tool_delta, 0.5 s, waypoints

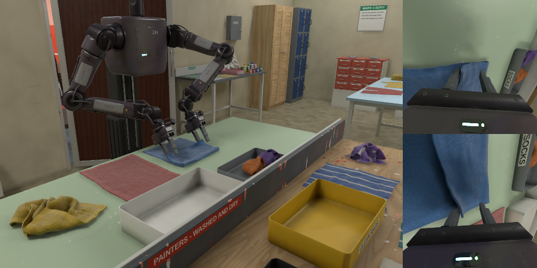R -133 525 1294, 44 82 -36, 64 -57 -52, 45. L 11 526 1475, 45 82 -36, 63 -57 -52, 46. Base. Camera 562, 0 31 95, 100 0 0

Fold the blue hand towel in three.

R500479453512500500499 L501478452512499500499 B500501500
